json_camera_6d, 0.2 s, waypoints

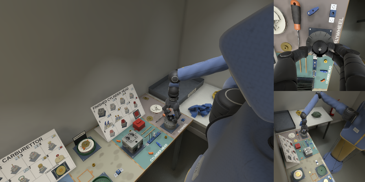R 269 204 1299, 4 81 59, 73 38 -57, 46, tips 0 -35 176, 15 34 178, -15 34 178. Camera 1042, -3 -81 -59
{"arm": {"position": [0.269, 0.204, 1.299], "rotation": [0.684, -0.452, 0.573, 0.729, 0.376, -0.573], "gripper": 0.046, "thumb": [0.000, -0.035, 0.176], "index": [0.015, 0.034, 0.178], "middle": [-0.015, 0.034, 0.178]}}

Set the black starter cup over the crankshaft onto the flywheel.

{"arm": {"position": [0.269, 0.205, 1.299], "rotation": [0.683, -0.452, 0.574, 0.729, 0.376, -0.572], "gripper": 0.045, "thumb": [0.000, -0.036, 0.176], "index": [0.015, 0.035, 0.178], "middle": [-0.015, 0.035, 0.178]}}
